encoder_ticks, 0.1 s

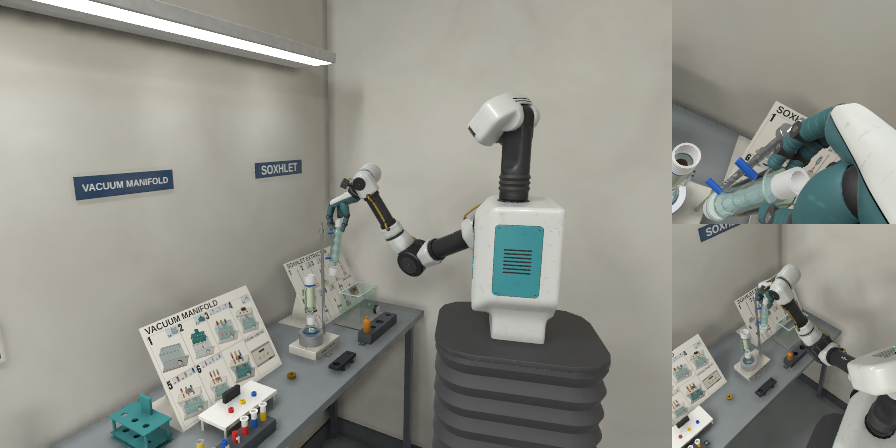R joints 49 32 103 19 -111 22, 528 -426 460, 10 2 -100, 91 -41 8, 27, tips 15 24 124, 25 65 125, 6 66 125, -10 42 56, -22 42 51. Torso joints 455. Base. Camera 90 1046 766, 28 -94 -19, -96 -29 -1
2604,2412,3221,2268,784,2304,27,15,24,124,25,65,125,6,66,125,-10,42,56,-22,42,51,455,0,0,2048

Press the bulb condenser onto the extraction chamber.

2734,2327,3086,2240,783,2154,13,20,55,113,22,49,120,5,52,119,-11,42,56,-21,42,51,455,0,0,2048
